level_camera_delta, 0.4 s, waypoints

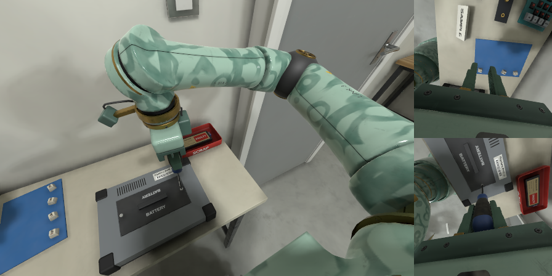R -72 304 225, 5 100 3, -31 -1 95, 29. L -482 334 68, 1 100 1, -45 -1 89, 24. Base. Camera 503, 0 73 68, 100 0 0

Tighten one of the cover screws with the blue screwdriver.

R500504499499604500471 L500500500 B500500500
